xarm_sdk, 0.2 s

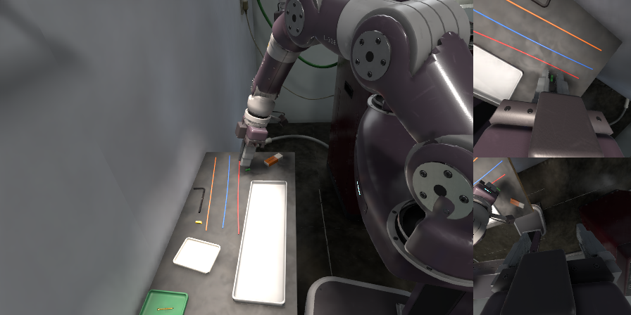R 329 -367 282, 0 0 -100, 0 -100 0, 94. L 434 -144 47, 30 16 -94, 49 -87 1, 16. Base. Camera 218 464 534, 30 -75 -59, -95 -29 -11
right.set_servo_cartesian([328.9, -366.8, 282.4, -179.9, 0.1, 0.0])
right.set_gripper_position(850)
left.set_servo_cartesian([434.3, -144.1, 47.0, 179.6, -19.9, 29.6])
left.set_gripper_position(143)
base.move(0.0, 0.0, 0.0)

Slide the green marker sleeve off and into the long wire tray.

right.set_servo_cartesian([329.0, -366.8, 282.4, -180.0, 0.1, 0.0])
left.set_servo_cartesian([435.0, -144.0, 45.0, 179.7, -19.9, 29.9])
